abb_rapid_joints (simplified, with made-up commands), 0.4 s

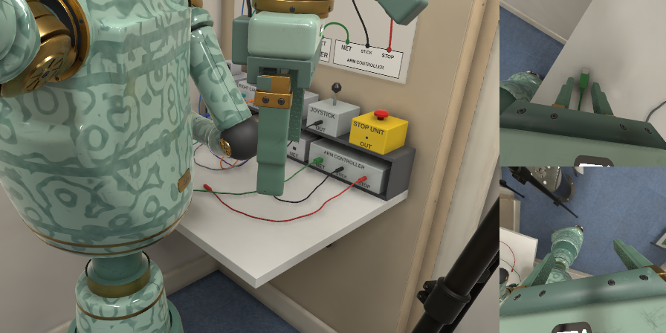R joints 141 64 -118 122 153 -115 92, 349 -298 451, 0 0 -100, 0 -100 0, 110. L joints 40 -13 138 122 -11 -69 49, -99 418 31, -48 15 -86, 29 96 1, 33. Torso joints 439. Base. Camera 393 -671 611, -17 89 -43, 98 21 4
T_ROB_R: MoveAbsJ [140.8,64.3,-117.7,121.8,152.8,-115.0,91.6], v10, fine, tool0;
T_ROB_R: g_MoveTo 110.0;
T_ROB_L: MoveAbsJ [39.9,-13.4,138.2,121.7,-10.9,-68.8,49.4], v10, fine, tool0;
T_ROB_L: g_MoveTo 33.4;
Set_torso [439.5];
Set_base [0.0,0.0,0.0];

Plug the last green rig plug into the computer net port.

T_ROB_L: MoveAbsJ [39.7,-11.6,138.7,118.1,-13.9,-66.6,52.0], v40, fine, tool0;
